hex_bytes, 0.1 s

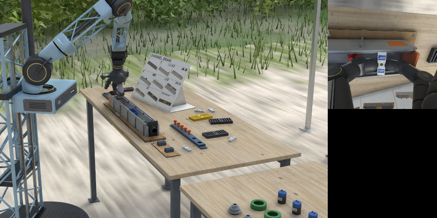R -272 855 2997, -5 99 16, -38 -17 91, 11, tips 0 -20 157, 30 123 158, 0 14 160, -30 126 155. Base. Camera 925, 0 30 96, 100 0 0

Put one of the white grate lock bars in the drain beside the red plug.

7FD8038118218087FFFFF800800800800800800800800800800800800800800800
